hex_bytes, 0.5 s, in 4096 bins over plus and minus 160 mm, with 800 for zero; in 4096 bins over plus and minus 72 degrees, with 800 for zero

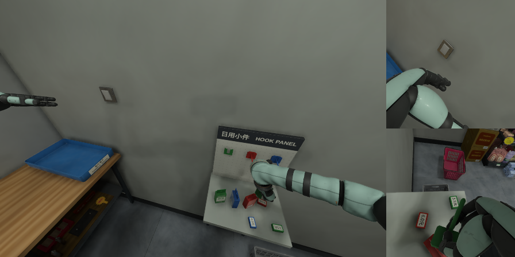R 319 593 330, 1 86 51, 54 43 -73, 0, tips 14 32 90, 16 46 92, 5 38 54. L -375 126 304, 85 26 47, 53 -30 -79, 81, tips 13 10 103, 18 -89 104, 3 -89 105. Base. Camera 750, 0 57 82, 100 0 0

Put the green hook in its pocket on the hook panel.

7624D86F390C7A7B8AFFF800800800800800800800800800800800800800800800000800800800800800800800800800800800800
